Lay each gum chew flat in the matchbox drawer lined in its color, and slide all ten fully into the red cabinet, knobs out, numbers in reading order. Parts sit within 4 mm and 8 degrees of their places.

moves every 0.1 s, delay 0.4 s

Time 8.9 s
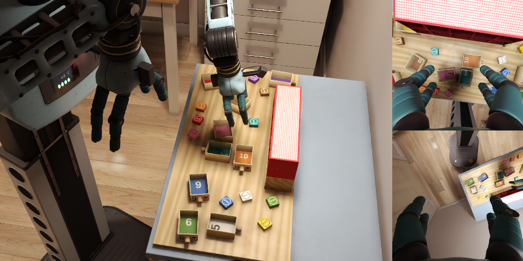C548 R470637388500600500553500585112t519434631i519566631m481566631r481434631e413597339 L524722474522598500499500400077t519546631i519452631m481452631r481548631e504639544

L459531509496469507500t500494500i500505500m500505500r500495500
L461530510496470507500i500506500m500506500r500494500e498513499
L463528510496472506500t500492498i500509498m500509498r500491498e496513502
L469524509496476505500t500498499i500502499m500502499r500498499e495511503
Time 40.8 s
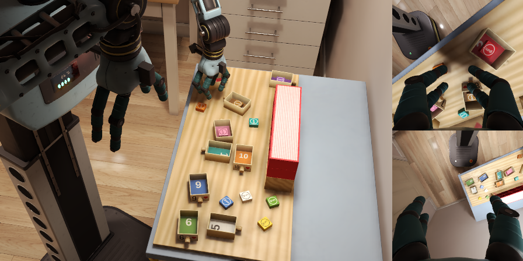C548 R470637388500600500553500585112t519434631i519566631m481566631r481434631e413597339 L508748520498600498566503575037t519526631i519474631m481474631r481526631e481632558

L498500498500498500500
hold
L499499500
hold
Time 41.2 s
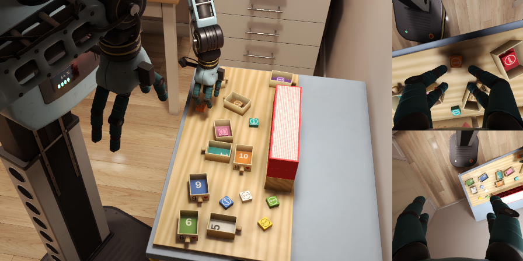C548 R470637388500600500553500585112t519434631i519566631m481566631r481434631e413597339 L506748512500600500538500593037t519526631i519474631m481474631r481526631e484635557

L498500500
L498506500
L498513500
L499519500
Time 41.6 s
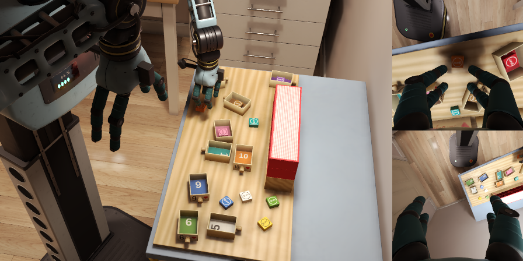C548 R470637388500600500553500585112t519434631i519566631m481566631r481434631e413597339 L506748512500600500536500593037t519526631i519474631m481474631r481526631e485635557

L499522500
L499520500
L499515500t500495500i500506500m500505500r500495500
hold
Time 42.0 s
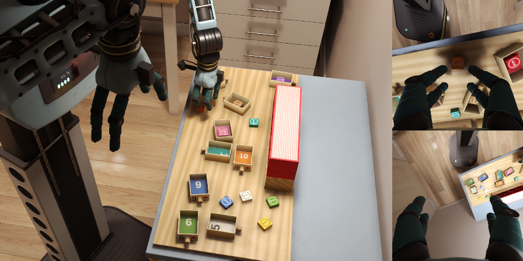C548 R470637388500600500553500585112t519434631i519566631m481566631r481434631e413597339 L505750512500600500536500593037t519526631i519474631m481474631r481526631e486636556

L499503500t500495500m500505500r500495500
Lt500499500m500502500r500498500
Lt500498499i500504499m500504499r500496499
Lt500498499
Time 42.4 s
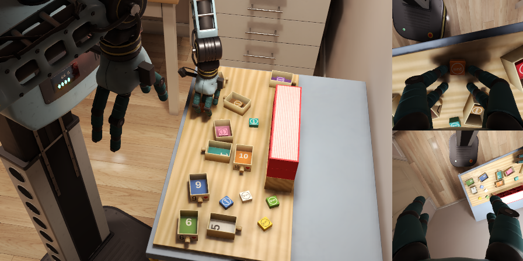C548 R470637388500600500553500585112t519434631i519566631m481566631r481434631e413597339 L505757512500600500536500593032t519524631i519476631m481475631r481524631e492639553

hold
L498494499t500498500
L498487499
L499476499
Re500500500 L500470498e481485510
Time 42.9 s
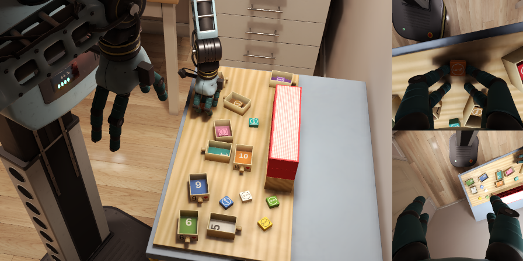C548 R470637388500600500553500585112t519434631i519566631m481566631r481434631e413597339 L505757512500600500536500593026t519521631i519480631m481480631r481520631e492639553

L505472489500499500500
L511478478501498499500
L522487460502495499500
L530494445503494499500
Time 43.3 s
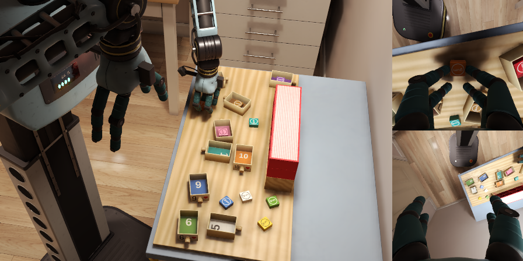C548 R470637388500600500553500585112t519434631i519566631m481566631r481434631e413597339 L505754511500600500536500593025t519521631i519480631m481482630r481518630e490638554

L537498434503492499500
L539499429503492499500
L539498427503492499500
L538498428503492498500
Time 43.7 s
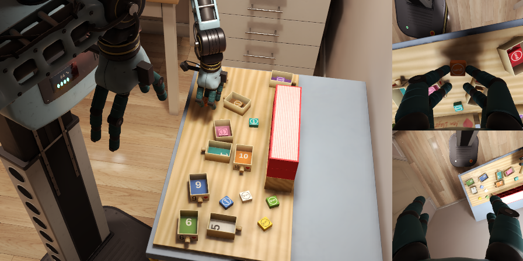C548 R470637388500600500553500585112t519434631i519566631m481566631r481434631e413597339 L509746506500600501534499594025t519521631i519480631m481482630r481518630e489636554

L536498431503492498500e541518439
L533498437502492498500e533513442
L524498452
L516498469501497499500
